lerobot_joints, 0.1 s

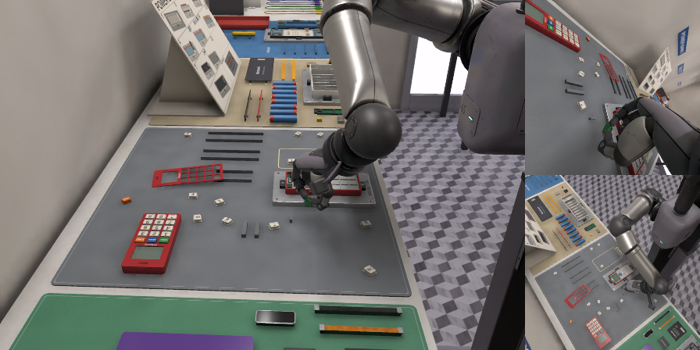R joints 111 -13 68 95 93 103 -28, 382 107 43, 1 -11 -99, 61 -78 9, 3, tips 14 27 91, 15 49 92, 6 36 57, -8 35 51. Torso joints 726. Base. Camera 417 764 473, 5 -86 -50, -100 -6 -1
{"j1.pos": 110.9, "j2.pos": -12.6, "j3.pos": 68.2, "j4.pos": 94.7, "j5.pos": 93.3, "j6.pos": 102.6, "j7.pos": -28.5, "grip.pos": 4, "thumb_x.pos": 14.3, "thumb_y.pos": 26.9, "thumb_z.pos": 90.7, "index_x.pos": 15.1, "index_y.pos": 49.4, "index_z.pos": 91.8, "middle_x.pos": 5.7, "middle_y.pos": 36.3, "middle_z.pos": 57.2, "ring_x.pos": -8.5, "ring_y.pos": 34.6, "ring_z.pos": 51.0, "t1.pos": 725.8, "forward.pos": 0.0, "left.pos": 0.0, "turn_left.pos": 0.0}

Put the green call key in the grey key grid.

{"j1.pos": 112.4, "j2.pos": -10.9, "j3.pos": 63.9, "j4.pos": 92.3, "j5.pos": 108.4, "j6.pos": 105.7, "j7.pos": -14.3, "grip.pos": 0, "thumb_x.pos": 15.4, "thumb_y.pos": 29.8, "thumb_z.pos": 88.6, "index_x.pos": 15.5, "index_y.pos": 46.1, "index_z.pos": 90.4, "middle_x.pos": 5.7, "middle_y.pos": 36.3, "middle_z.pos": 57.5, "ring_x.pos": -8.4, "ring_y.pos": 34.6, "ring_z.pos": 50.9, "t1.pos": 726.0, "forward.pos": 0.0, "left.pos": 0.0, "turn_left.pos": 0.0}
